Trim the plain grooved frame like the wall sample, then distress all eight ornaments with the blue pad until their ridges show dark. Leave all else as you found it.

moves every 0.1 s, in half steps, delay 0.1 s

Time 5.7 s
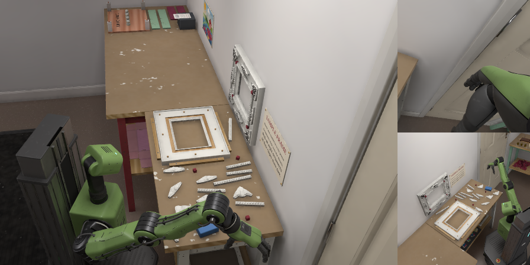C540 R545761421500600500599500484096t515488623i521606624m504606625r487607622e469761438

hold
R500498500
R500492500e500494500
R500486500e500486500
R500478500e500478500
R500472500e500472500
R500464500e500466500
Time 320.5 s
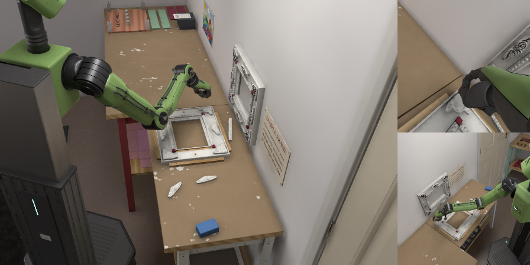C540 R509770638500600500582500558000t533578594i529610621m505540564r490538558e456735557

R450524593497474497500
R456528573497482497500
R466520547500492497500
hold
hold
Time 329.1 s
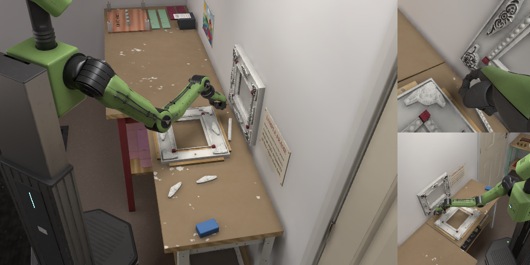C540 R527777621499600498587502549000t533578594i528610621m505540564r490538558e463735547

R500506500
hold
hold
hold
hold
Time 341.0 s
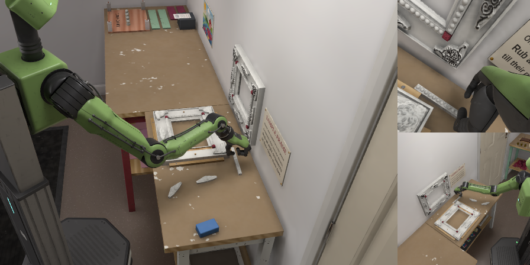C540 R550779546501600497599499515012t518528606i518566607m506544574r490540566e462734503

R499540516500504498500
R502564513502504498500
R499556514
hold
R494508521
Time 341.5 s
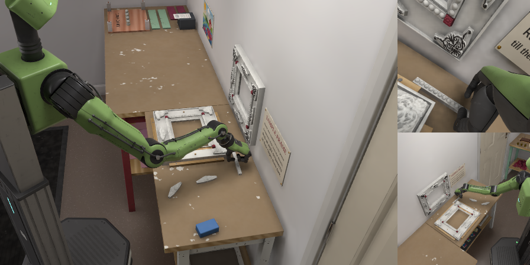C540 R551788545501600499599499513012t518528606i518566607m506544574r490540566e462734503

hold
R494508521
R494518521500502500500
R493526523
R493526523
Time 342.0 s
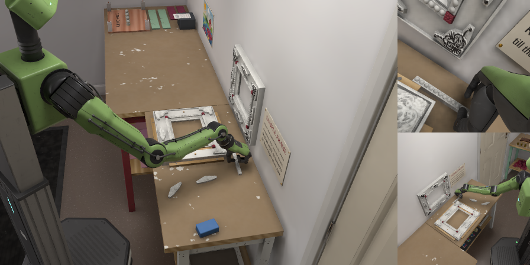C540 R551789545501600499599499513012t518528606i518566607m506544574r490540566e462734503

R494522521498500500500
R492520521
R492518521t500503500i500497500
R494514521t500502500i500498500m500500499
Rt500502500i500498500m499500500
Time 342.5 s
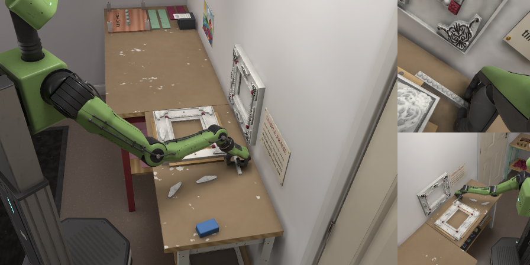C540 R551793545500600499599500514009t518530606i518564608m506544574r490540566e462734504

R494508521i500499499
Ri500499500m500500501
Rt500501499i501498499m501500500
Rt500503499i501496499m500500497r500500497
Rt500501500i500499500m500501500r499500500
Rt500502501i500498501m500500501r500500501
Rt500503501i500497501
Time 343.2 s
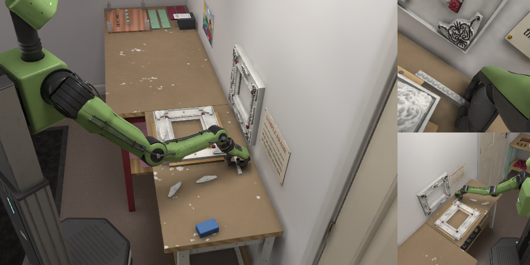C540 R551793545500600500599500514005t518532606i518561607m506544573r490540565e462734505

Ri500496501
Ri499500500
Rt500501499i500499499m500500499r500500499
Rt500503497i501496497m500500497r500500497
Rt500505497i501494497
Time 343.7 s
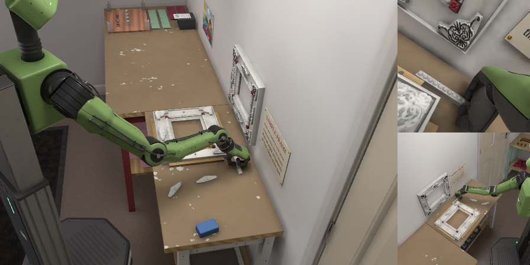C540 R551793545500600499599500514003t518534606i518560607m507544572r490540565e462734505

Rm500500497r500500497
Ri501494498m500500497r500500497
Rm500500497
Rt500506498i501494497m500500497r500500497
Rm500500497r500500497
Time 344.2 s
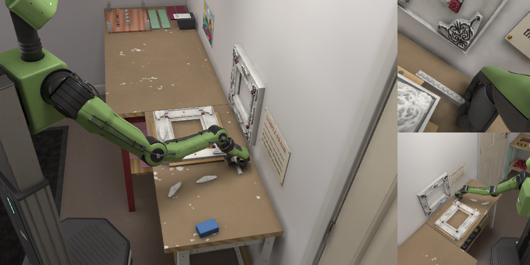C540 R551793545500600499599500514002t518534606i518559608m507544568r490540561e462734505

hold
R492500521t501506497m500500497r500501497e511480516
R492490521e511468516
R494476521e513454517
R494464521m500501498r500501499e513446517
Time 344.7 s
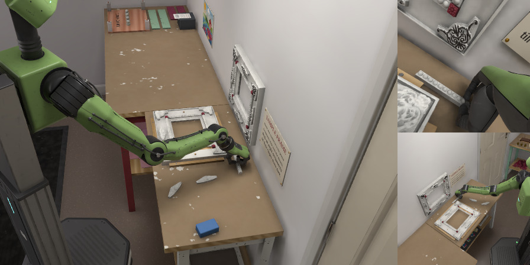C540 R551790545500600499599500514002t518534606i518559608m507544565r490541557e462731504

R494452521e511444514
R492456521e511444514
R492464521e511444516
R492468521e513442517
R494466521e513442519
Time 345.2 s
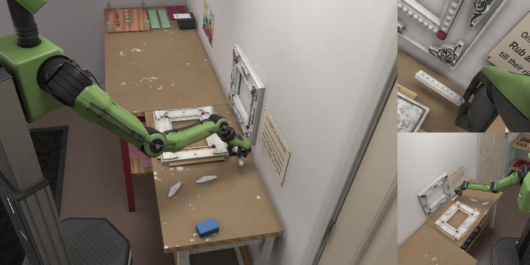C540 R551776545500600499599500514003t518534606i518559608m507545563r490542556e462720504

R493464523e513442517
R493462523e513444517
R493464523e513444517
R494466521e513444517
R492468521e513444517
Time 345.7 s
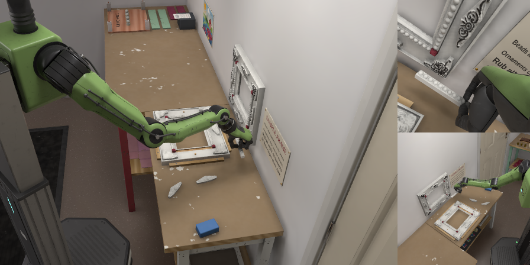C540 R551766545500600499599500514003t518534606i518559608m507545563r490542556e462709504

R491468523e513442519
R491466523e513442519
R493464523e513440519
R493464523e513440519
R493472523e514440521
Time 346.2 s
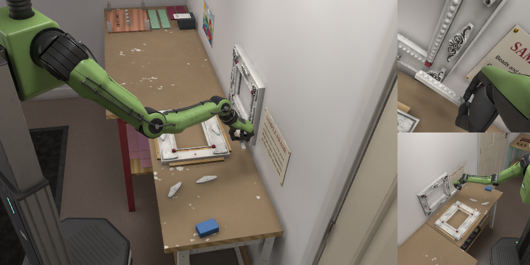C540 R551755545500600499599500514003t518534606i518559608m507545563r490542556e462698504

R493482523e514446521
Re514462521
hold
R491508525
hold
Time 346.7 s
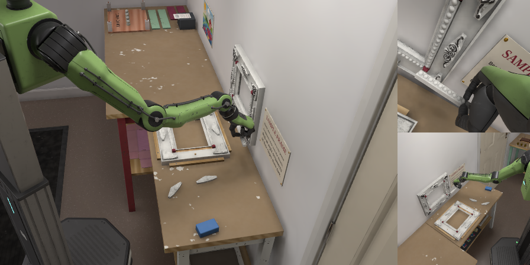C540 R551752545500600499599500514003t518534606i518559608m507545563r490542556e462694504

hold
R486510511502510500500
R478512498504518503500
R471516482505528507500
R469518473505534507500
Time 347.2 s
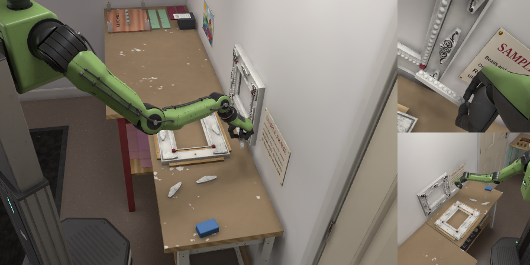C540 R548753539497600503600503500003t518534606i518559608m507545563r490542556e460696500

R465520469505536507500
R465520471503536507500
R463518472503536507500
R465518473501536506500
R464520475501538506500
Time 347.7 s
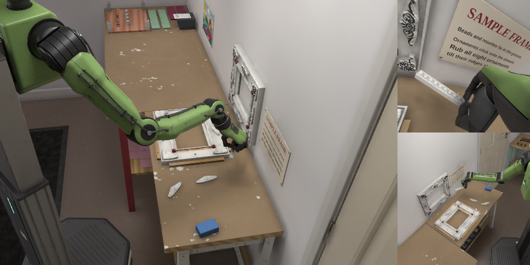C540 R540756527492599508595510472003t518534606i518559608m507545563r490542556e456699490

R464522477501538506500
R464522477499536506500t500505498i501493496r500501499
R463520479499536506500
R463522481497536506500
R463522482497536504500
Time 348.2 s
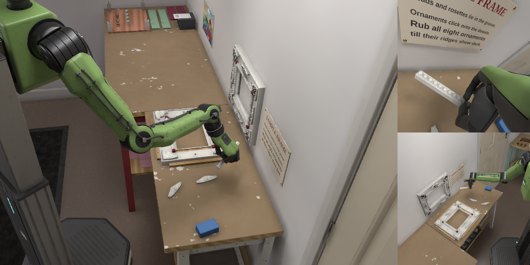C540 R532759516490599512581515443003t518534606i518559608m507545563r490543556e453701483

R462524486497536504500
R463522493497538504500
R461524501497538506500
R460524504497536504500
R459526502497536504500
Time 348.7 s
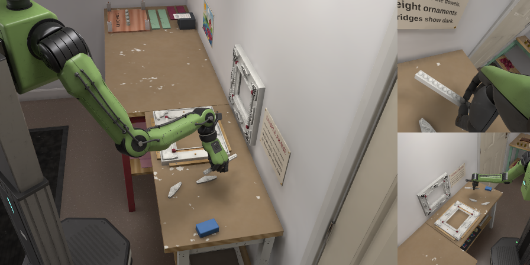C540 R523763509490598515557518420003t518534606i518559608m507545563r490543555e449702481

R460526496495536503500
R461524490493536503500
R463524489491536502500
R464524487489536502500
R464526487490536500500
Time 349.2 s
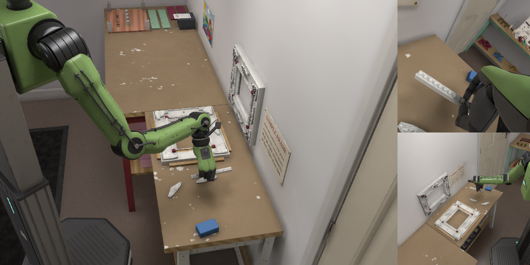C540 R513767502492599512528514405003t518534606i518559608m507545563r490543555e447704480

R462526486488536500500
R462526486488534500500
R462524484486534499500
R462526484486534499500
R463528482484534499500
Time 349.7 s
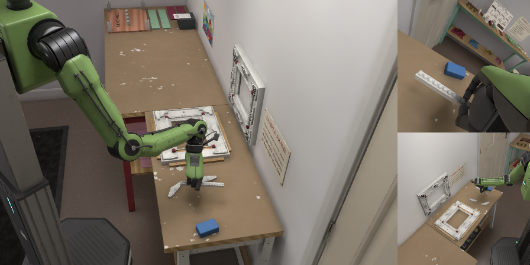C540 R504772493495600504497504400003t518534606i518559608m507545563r490543555e444705480

R463532482484532497500
R470536488489528496500
R476536495491522494500
R489526506
R496514511
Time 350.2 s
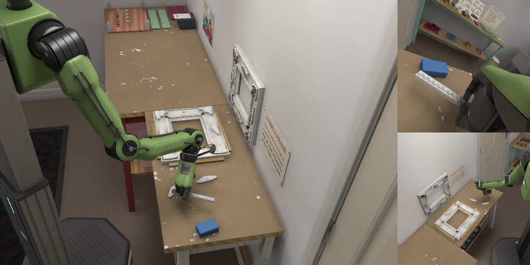C540 R497778487498600496475496403003t518534606i518559608m507545563r490543555e442706480

hold
hold
B500500501
B502500508
B505500523
B510500540
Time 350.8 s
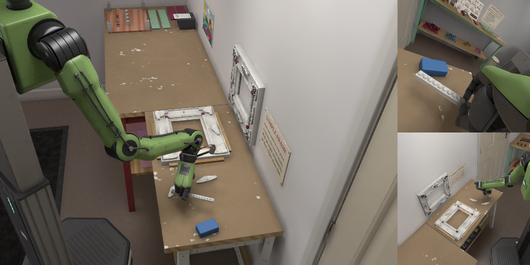C540 R498778491499600496477496403003t518534606i518559608m507545563r490543555e443706483

R502508519 B513501555
R501508521 B515501566
B517501574
R493506519 B518501576
B518501575
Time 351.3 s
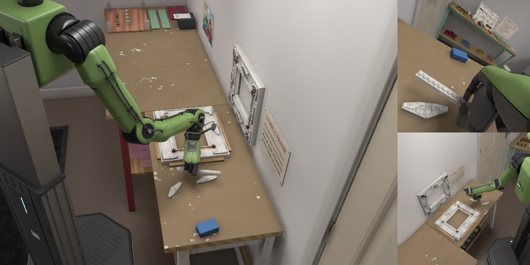C540 R504778533499600496502496400003t518534606i518559608m507545563r490543555e452706508

B517501569
B515500559
B512500545
B508500529
R493510513 B504499514
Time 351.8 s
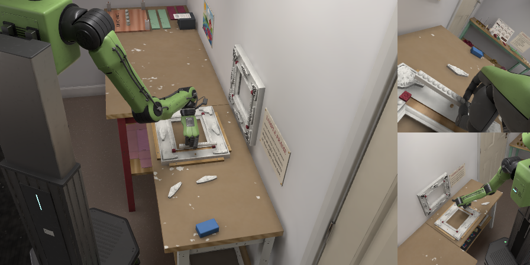C540 R502778561500600495519496402003t518534606i518559608m507545563r490543555e455706530

hold
hold
hold
hold
hold
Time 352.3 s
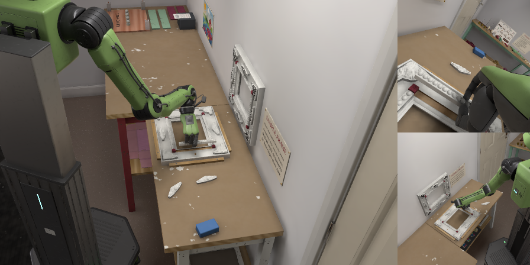C540 R502778561500600496520496402003t518534606i518559608m507545563r490543555e455706532

R490504513
hold
hold
hold
R479532514504500498500 B500500500
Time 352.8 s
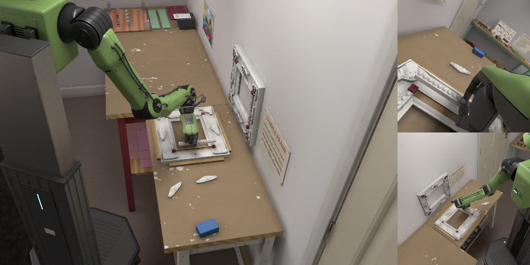C540 R502778562500600496519496402003t518534606i518559608m507545563r490543555e455706531

R467550518510500497500
R469544514
R485522514504498498500
hold
hold
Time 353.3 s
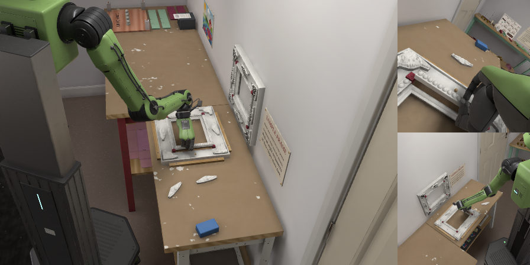C540 R498784562501600501520501402003t518534606i518559608m507545563r490543555e452708530

R492512514505500494500
R492516514510500490500
R492520511
R492520514504500495500
R489518514501500498500
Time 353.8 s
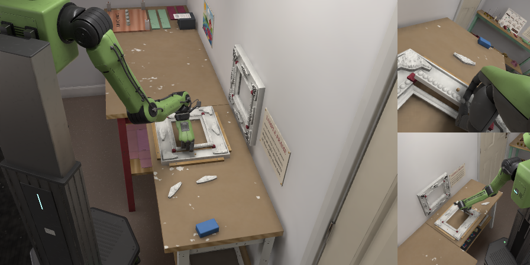C540 R499786562505600507520505402003t518534606i518559608m507545563r490543555e451708528

R488514513
R488514513495500504500
R490516513491500508500
R492516514492500507500
R493516512
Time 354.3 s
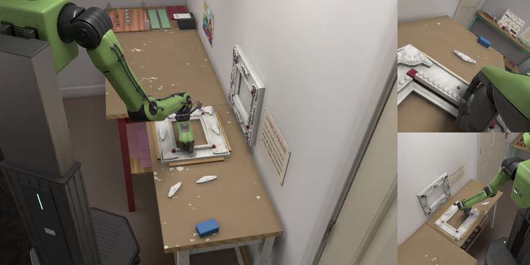C540 R498788562501600503519502402003t518534606i518559608m507545563r490543555e452708532

R492514514
R492512514
R492510514500498500500
R492510517
R494510515
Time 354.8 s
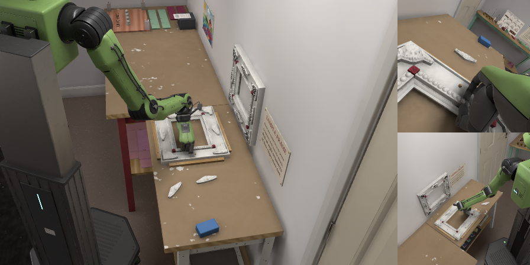C540 R498789563500600503520503402003t518534606i518559608m507545563r490543555e452708533

R493510512
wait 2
Rt500502499i501496498
R495508514t500499500i500499500
Rt500498500i500502500
Rt500497500i500503500
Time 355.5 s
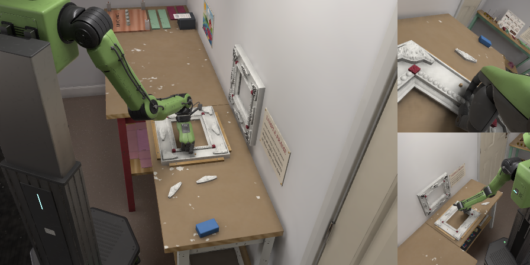C540 R498789563500600503520503402004t518533606i518559608m507545563r490543555e452708533

R493506512t500497501i500504500
R493504512t500498500
R492500511498500499500m500499503r500499502
R492496511t500505500i500496500m500499511r500497511
R492494511497500498500i500495500
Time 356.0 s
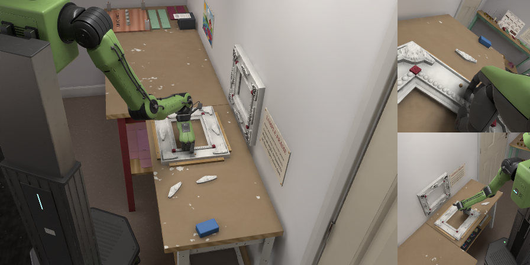C540 R498788563500600503520503402009t518530606i518563608m507544565r490543556e452708532

R496496512i500495500
R505500514496500499500i501495500
R514502515496500502500t500501500i501495500
R520506517t500502500i501495500
R519508514t500502500i501495500
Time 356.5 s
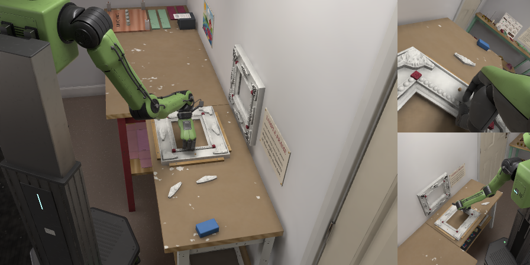C540 R501785563500600500520501402000t518535607i519555608m507544574r490540566e454706535

R512510511t500503500i500496500
R502512511t500503500
R496522509t500504499
R494530508502500501500t500505499
R494528508t500501499i500499500
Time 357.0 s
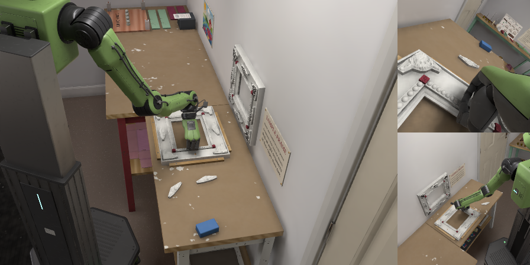C540 R504787564500600501519501402000t518539606i519551606m507544574r490540566e455705538

Rt500503499i500496500m500500499r500500498
Rt500503499m500500497r500500497
hold
R494526505m500500497r500500497
R495528506499500502500m500500497r500500497
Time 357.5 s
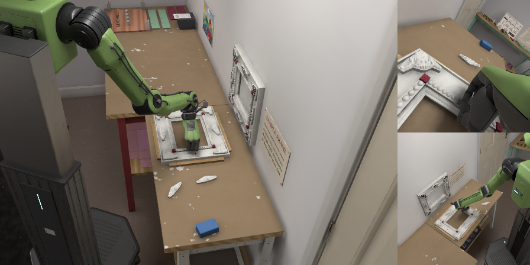C540 R504787564500600501519502402000t518539605i520551605m507544572r490540564e455705538

R495532506499502502500
Ri500497501m500500497r500501498
hold
R495530506500498503500
hold
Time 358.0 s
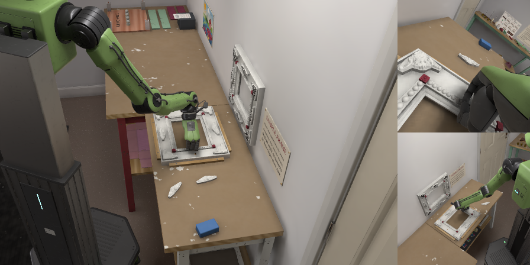C540 R504788564500600501517501401000t518539604i520551603m507544567r490541560e456705539

hold
R496508509500498500500
R496486512497500498500
R496466512495500496500
R495452514494500495500t501504498i501496499m499500499r500501499
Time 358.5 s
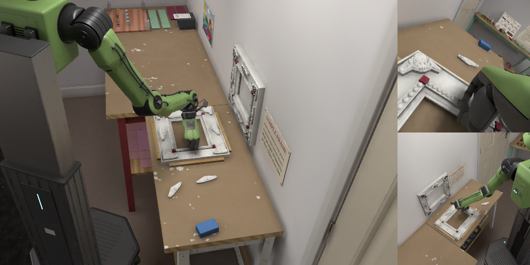C540 R504782565502600500517499402000t517539606i519550607m507544567r490541560e455706536

R490466510i501496498m500501498r500501498
Rt501505497i501495497r500501498
Rt501506497m500501498r500501497
Rm500500498
R493508512i501496498m500500497r500501498
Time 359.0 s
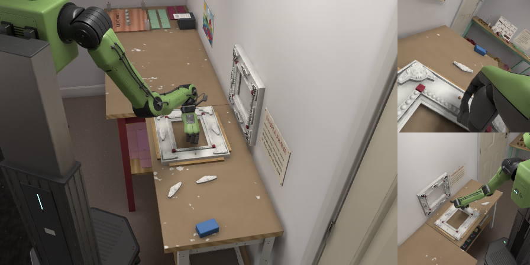C540 R504779565502600498517498402000t518539606i520550607m507545565r490543557e456706534

R494508511t500501500i500499500m500500498
R497510510t500501499m500500501r500499501
Rt500501499i500500499m500499503r500498503
Rm500499504
Ri500499499r500499503
